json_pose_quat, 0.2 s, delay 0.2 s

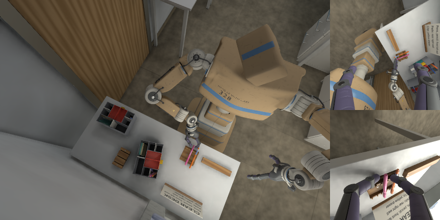R 360 -82 25, 47 42 -78, 0 88 48, 22, tips 0 -20 146, 0 19 146. L 370 213 383, -9 -27 -96, 90 -43 3, 126, tips 0 75 146, 0 -74 147. Base. Camera 592 -175 1316, -27 -14 -95, -45 89 0
{"right": {"position": [0.360, -0.082, 0.025], "rotation": [0.235, 0.060, 0.941, 0.238], "gripper": 0.022, "thumb": [0.000, -0.020, 0.146], "index": [0.000, 0.019, 0.146]}, "left": {"position": [0.370, 0.213, 0.383], "rotation": [0.090, 0.838, 0.526, -0.112], "gripper": 0.126, "thumb": [0.000, 0.075, 0.146], "index": [0.000, -0.074, 0.147]}, "base": [0.000, 0.000, 0.000]}

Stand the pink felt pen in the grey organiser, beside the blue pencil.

{"right": {"gripper": 0.012, "thumb": [0.000, -0.015, 0.146], "index": [0.000, 0.015, 0.146]}}
